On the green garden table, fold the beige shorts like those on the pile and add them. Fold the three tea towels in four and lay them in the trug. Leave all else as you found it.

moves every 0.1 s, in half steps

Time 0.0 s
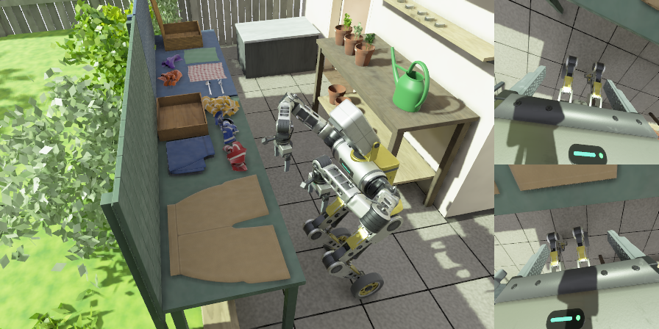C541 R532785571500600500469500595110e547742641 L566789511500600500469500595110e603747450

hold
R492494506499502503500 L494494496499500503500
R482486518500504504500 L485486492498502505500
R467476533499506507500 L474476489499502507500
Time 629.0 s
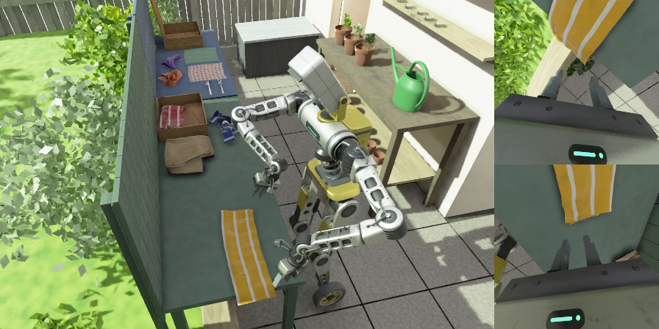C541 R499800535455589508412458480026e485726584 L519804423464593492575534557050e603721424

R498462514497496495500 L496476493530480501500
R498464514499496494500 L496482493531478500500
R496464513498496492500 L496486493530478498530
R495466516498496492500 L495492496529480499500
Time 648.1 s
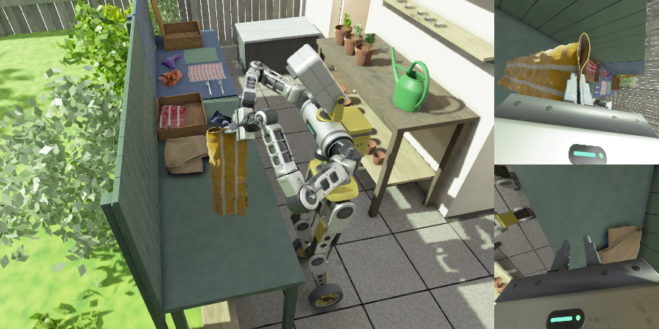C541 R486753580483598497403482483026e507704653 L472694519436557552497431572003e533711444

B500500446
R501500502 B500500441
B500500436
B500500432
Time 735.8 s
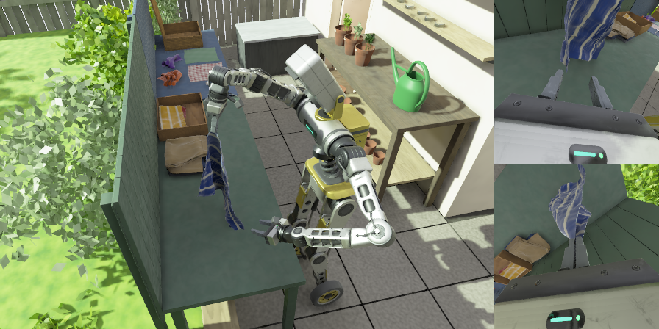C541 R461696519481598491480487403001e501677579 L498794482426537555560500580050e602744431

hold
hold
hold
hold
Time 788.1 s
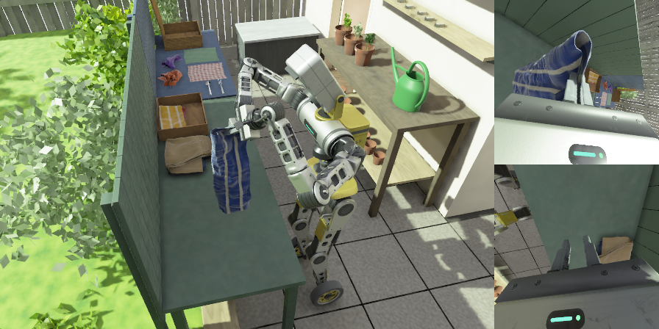C541 R482753570484599495406483471026e496696645 L474684501429559539485433573003e544706443

hold
hold
B500500498
B500500494
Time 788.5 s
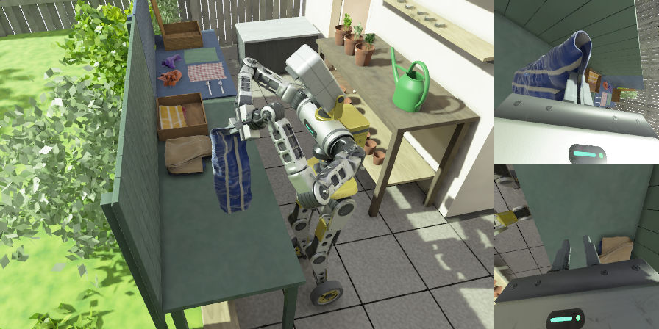C541 R482753570484599495406483471026e496696645 L474684501429559540485433573003e543706443

B500500487
B500500480
B500500474
L499500503 B500500468
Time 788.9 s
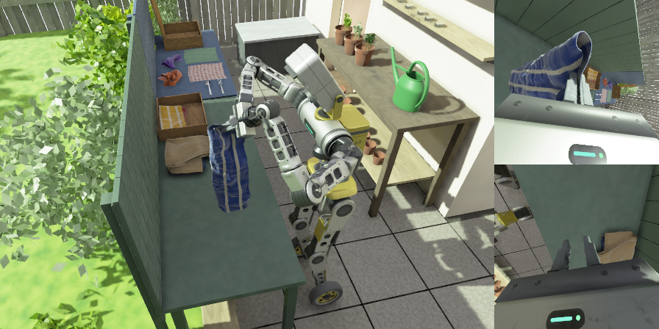C541 R482753576483599496404483476026e501696650 L471684507432559543489433574003e537706445

R501500502 B500500462
B500500456
B500500450
B500500445
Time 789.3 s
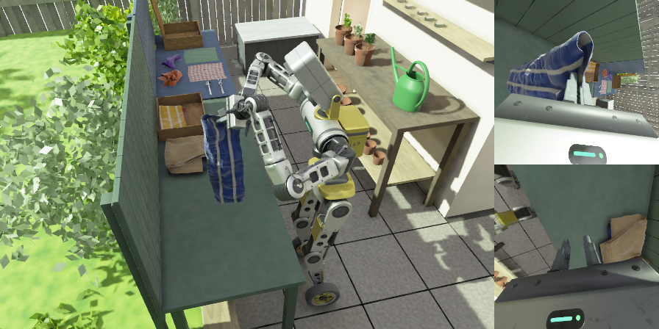C541 R486753589483599498402483489026e514696660 L465684522438559552499433574003e523706453

B500500440
L501500502500502500500 B500500436
B500500432
B500500428
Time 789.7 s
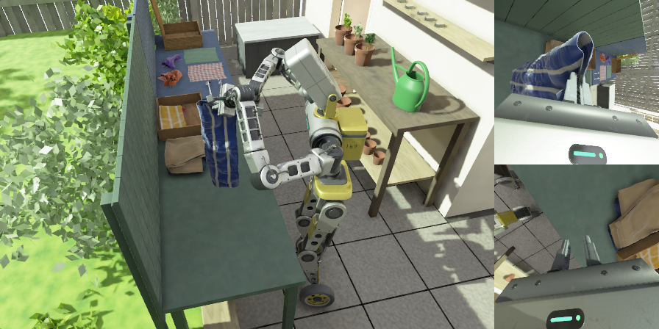C541 R494753608483599502402483508026e535696671 L461684546450559563514433573003e504706467

B500500424
R501500502 B500500422
B500500420
B500500417
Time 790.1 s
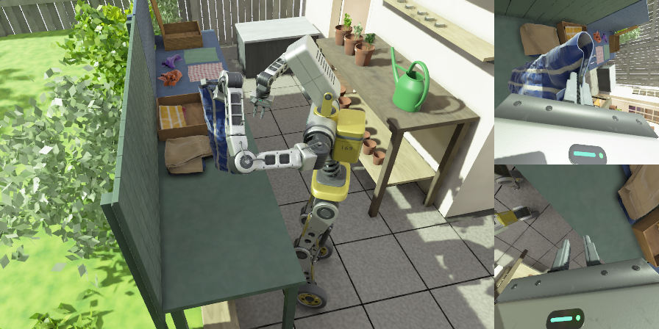C541 R508753628484599506406483531026e563696680 L461684575466559573530433568003e485706488

B500500416
B500500415
B500500415
B500500415
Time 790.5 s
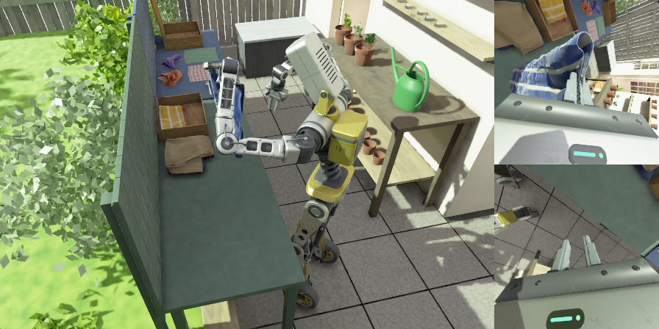C541 R528753645486599509417483553026e595696681 L470684606485559579547433558003e471706515

B500500415
B500500416
B500500418
B500500420
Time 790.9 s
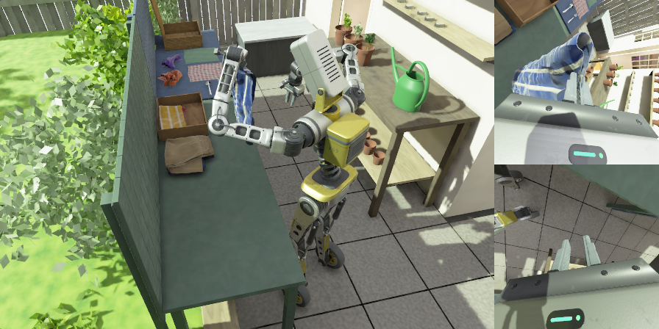C541 R552753656489599513433483573026e626696675 L486684633506559581560433544003e464706545

L500500500 B500500423
B500500426
B500500430
B500500433
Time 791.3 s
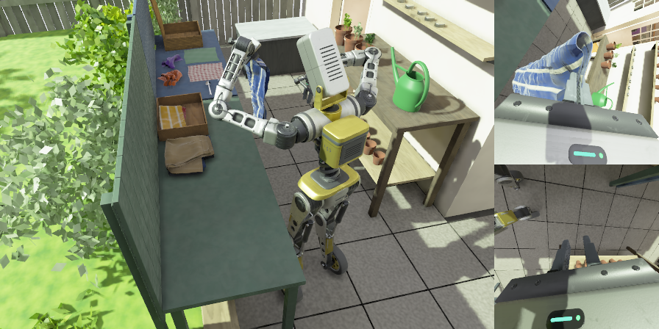C541 R575753661492599515451483586026e651696662 L505684654524559577568433530003e464706573

B500500437
B500500442
B500500448
B500500453
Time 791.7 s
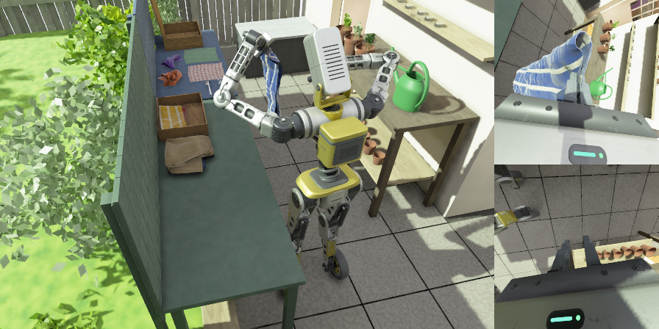C541 R594753661494599516467483593026e669696649 L524684666537559572572433517003e469706594

R497500499 L497498499 B500500458
B500500464
B500500470
L499500498 B500500477
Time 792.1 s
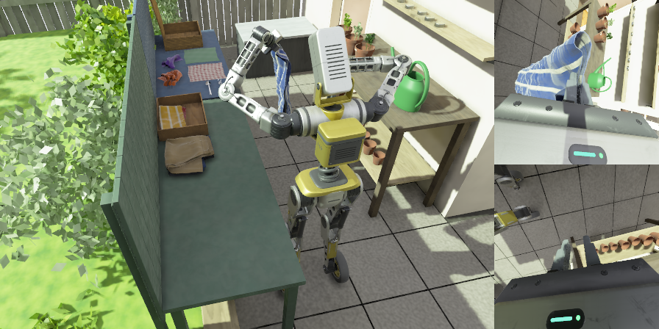C541 R605753659496599517478483596026e678696639 L536684672545559567574433509003e474706607

B500500483
R498500501 L497500499 B500500489
hold
hold
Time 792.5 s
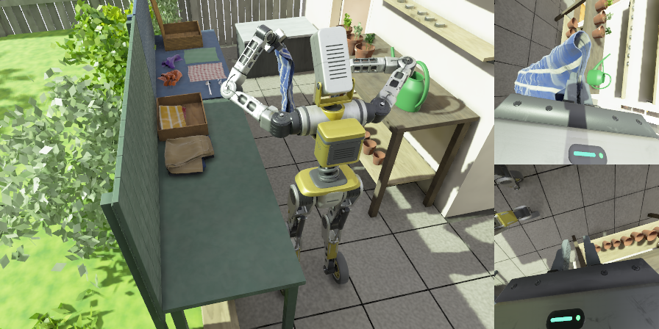C541 R608753658497599517481483597026e681696636 L540684674547559566574433506003e475706611

hold
hold
B503500499
B509500499
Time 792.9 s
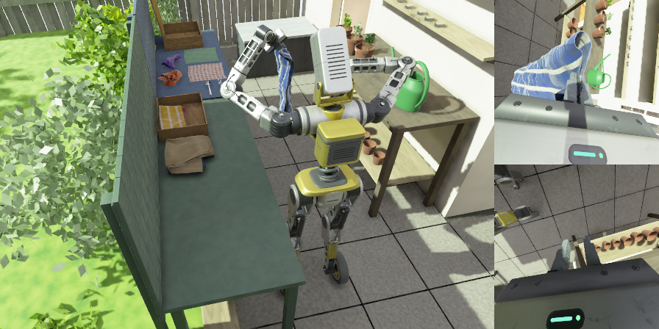C541 R608753659497599517481483597026e681696636 L540684674547559566574433506003e475706611

B517500500
B524500500
B531500500
B538500500
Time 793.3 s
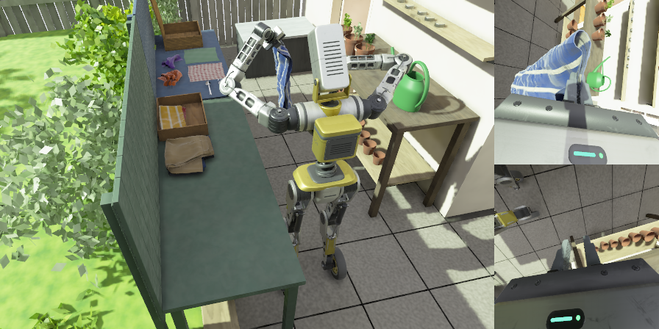C541 R606753668497598517481483597026e679696646 L538684683547559566574433506003e473706620

B544500500
B549500500
B554500500
B559500500
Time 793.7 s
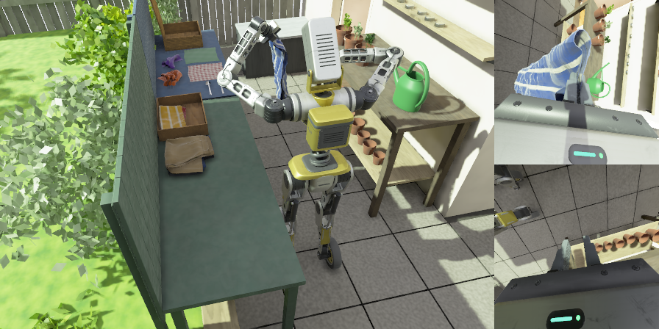C541 R602753689497599517481483597026e675696666 L534684704547559566574433506003e469706641

B563500500
B566500500
B569500500
B571500500
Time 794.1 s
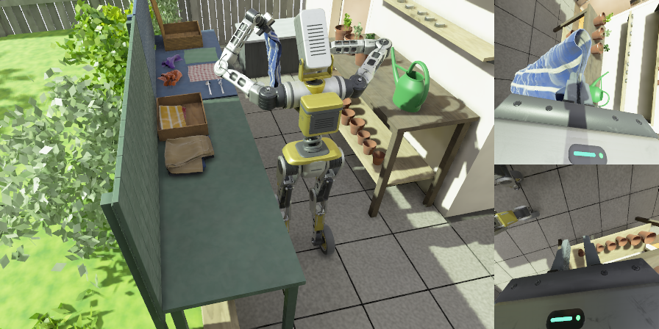C541 R597753717497599517481483597026e669696694 L529684732547559566574433506003e464706669

B572500501
B572500501
B572500500
B571500500
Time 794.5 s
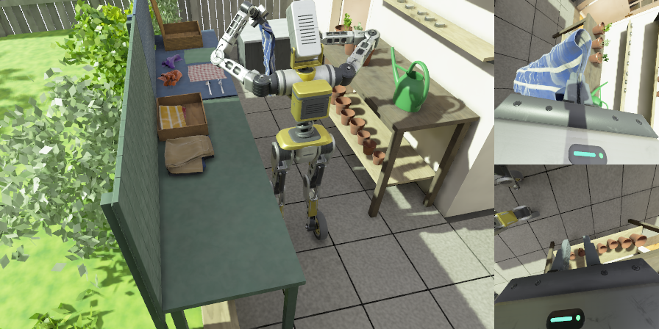C541 R591753748497599517481483597026e663696725 L522684763547559566574433506003e458706699

B569500500
B567500500
B564500500
B559500500
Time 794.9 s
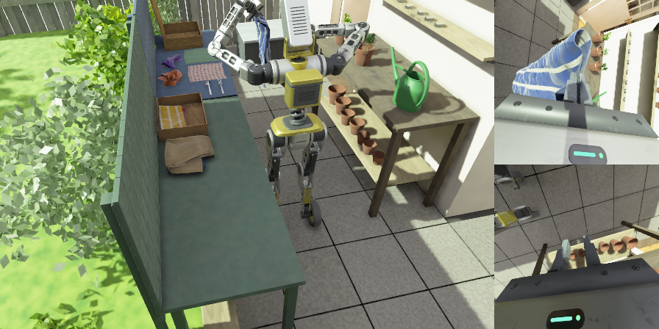C541 R585753776497599517481483597026e658696754 L517684792547559566574433506003e452706728

B555500500
B550500500
B544500500
B538500500
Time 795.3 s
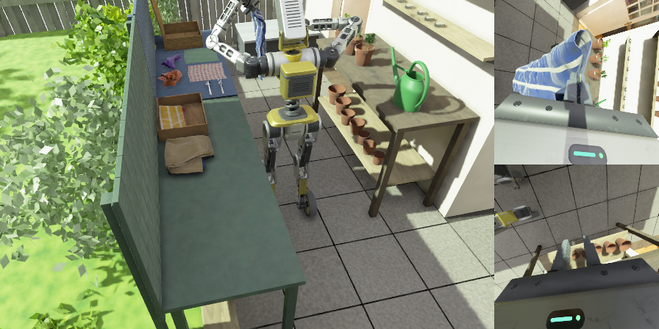C541 R581754798497599517481483597026e654696776 L513684814547559565574433507003e448706750

B532500500
B526500500
B518500500
B511500500
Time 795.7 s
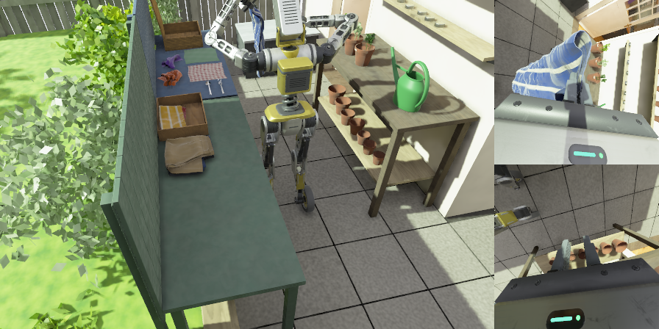C541 R579754810497599517481483597026e651696787 L510684825547559565574433507003e446706761

B504500501
B501500506
B502500516
B505500527
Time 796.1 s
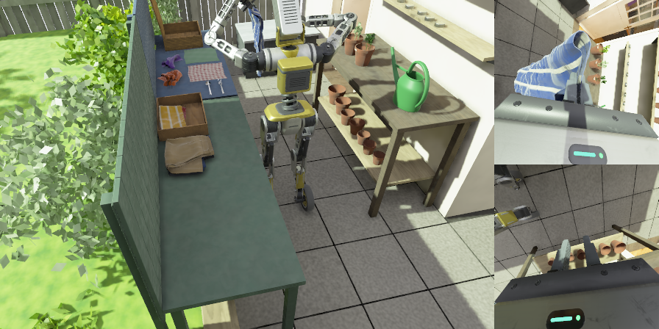C541 R577753811497599517479483596026e649696790 L508684825546559567574433508003e444706760

B507500538
R496500502 B508501548
L497500499 B509501556
L496500497 B510501563
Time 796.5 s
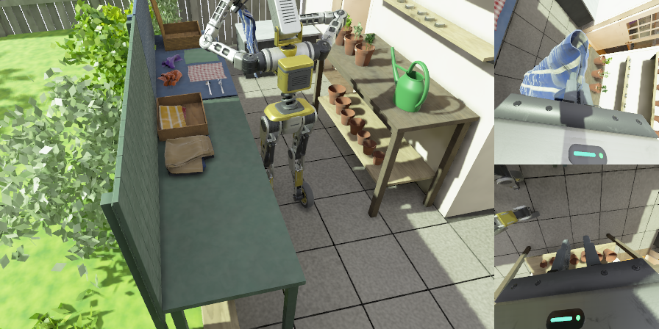C541 R561753816494599516466483593026e636696806 L491684820536559572572433518003e437706748

B511500569
B512500574
B512501578
B512501580
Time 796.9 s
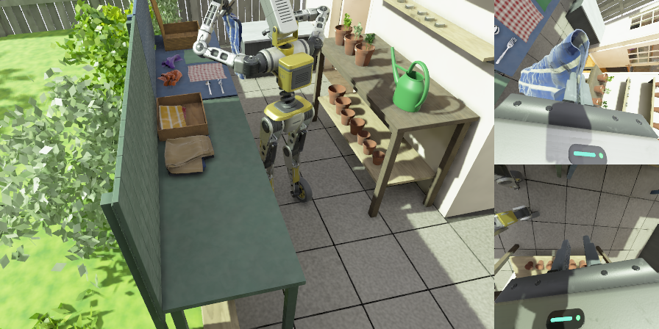C541 R536753820491599514447483583026e612696826 L467684809520559578567433533003e430706726

B512501580
L499498498 B513501578
R500500500 B512501575
B511501571
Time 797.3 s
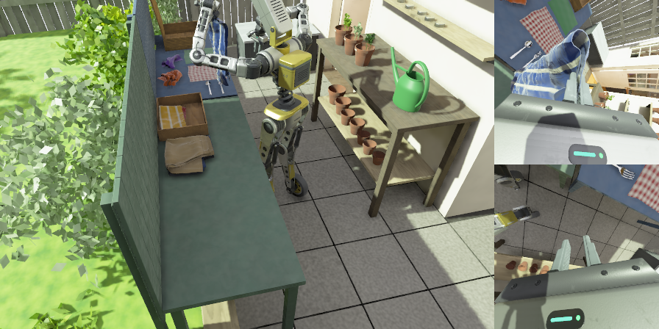C541 R509753818488599512429483568026e581696841 L444684790501559581557433548003e428706701

B510501565
L502500499 B509500558
B508500550
R503500501 L502500504 B507500541
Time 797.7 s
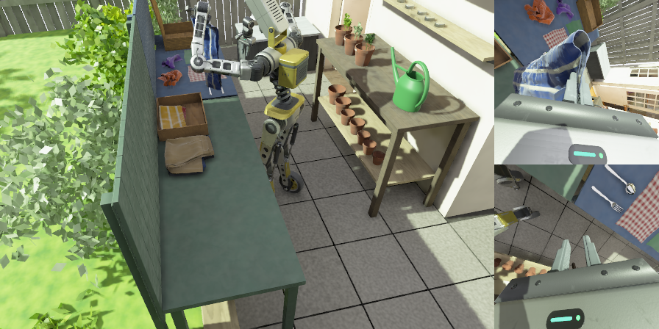C541 R489753811486599510418483554026e556696847 L431684773486559580547433557003e431706682

B505500530
B503500520
B501500509
R503500501 L504500503
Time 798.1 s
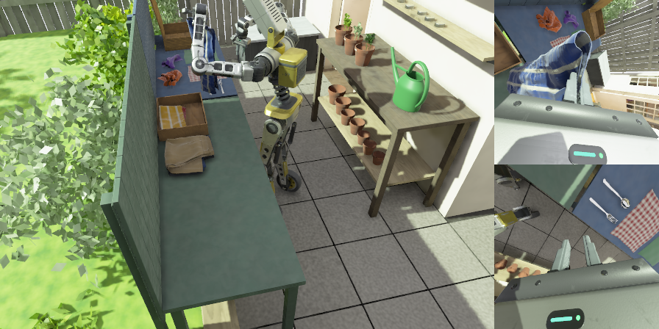C541 R482753808485599509414483549026e546696849 L426684766481559579543433560003e433706676

hold
R501500502 L501500502
hold
hold
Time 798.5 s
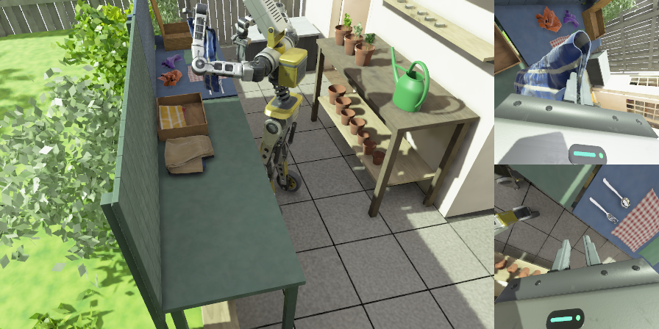C541 R483753808485599509414483549026e547696849 L427684767481559579544433560003e433706676

hold
hold
hold
hold
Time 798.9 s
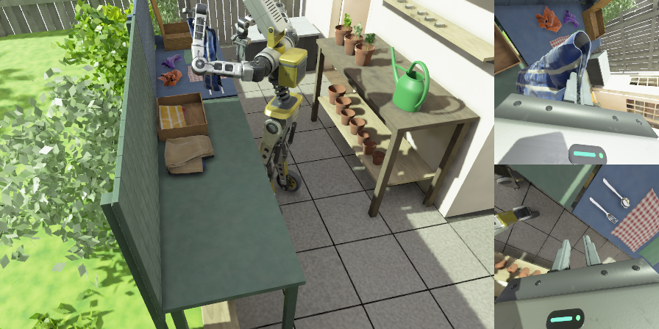C541 R483753808485599509414483549026e547696849 L427684767481559579544433560003e433706676

hold
hold
hold
hold
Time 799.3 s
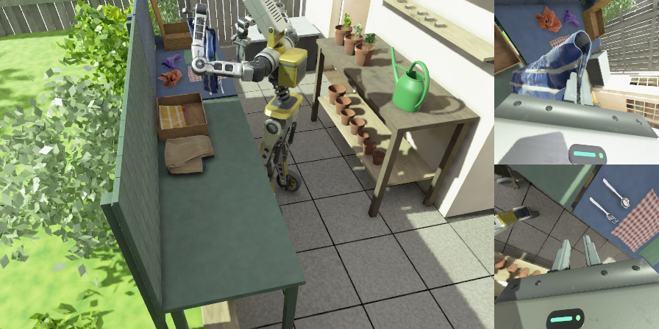C541 R483753808485599509414483549026e547696849 L427684767481559579544433560003e433706676

hold
hold
hold
hold
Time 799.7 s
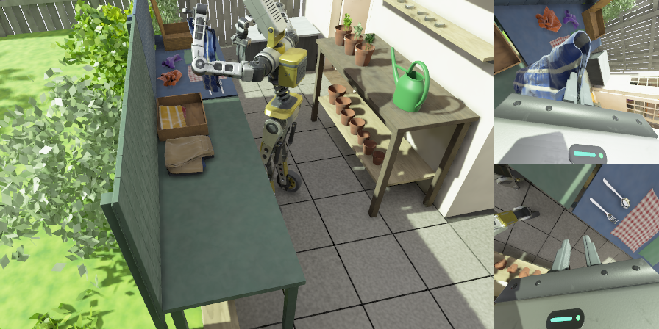C541 R483753808485599509414483549026e547696849 L427684767481559579544433560003e433706676

hold
hold
hold
hold
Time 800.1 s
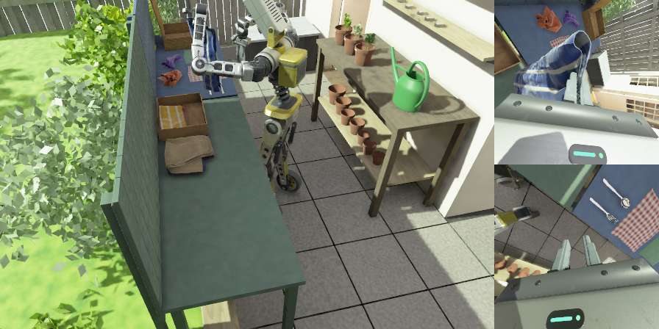C541 R483753808485599509414483549026e547696849 L427684767481559579544433560003e433706676

hold
hold
hold
hold
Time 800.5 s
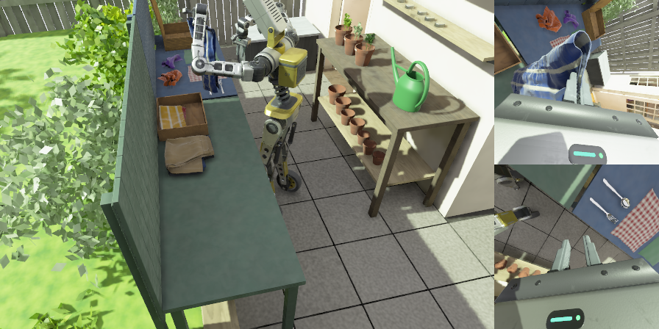C541 R483753808485599509414483549026e547696849 L427684767481559579544433560003e433706676

hold
hold
hold
hold
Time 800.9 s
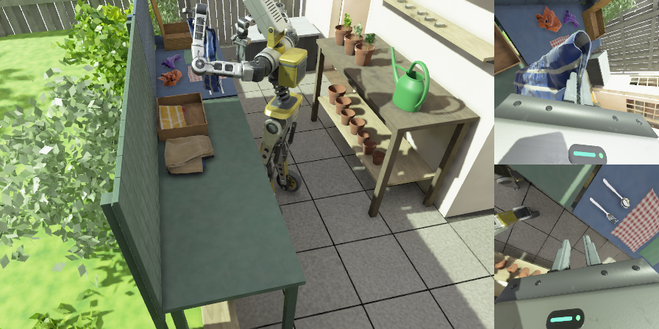C541 R483753808485599509414483549026e547696849 L427684767481559579544433560003e433706676

hold
hold
hold
hold
